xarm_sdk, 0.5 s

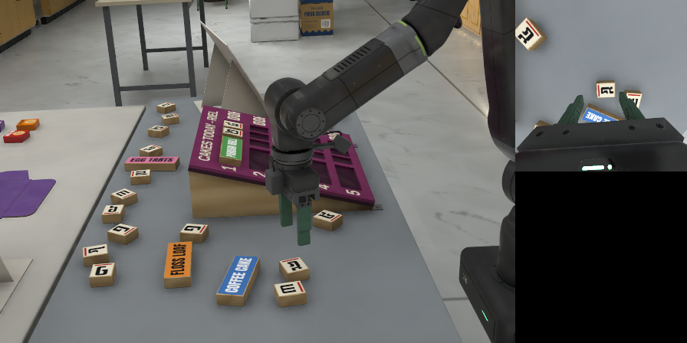R 508 43 887, 0 -1 -100, -34 94 -1, 66. Base. Camera 547 1097 1424, 2 -93 -38, -100 0 -5
arm.set_servo_cartesian([508.2, 42.8, 887.1, -179.2, -0.1, -160.2])
arm.set_gripper_position(509)
base.move(0.0, 0.0, 0.0)

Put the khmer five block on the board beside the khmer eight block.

arm.set_servo_cartesian([509.2, 58.0, 862.0, -179.9, 0.0, -161.7])
base.move(0.0, 0.1, 0.0)
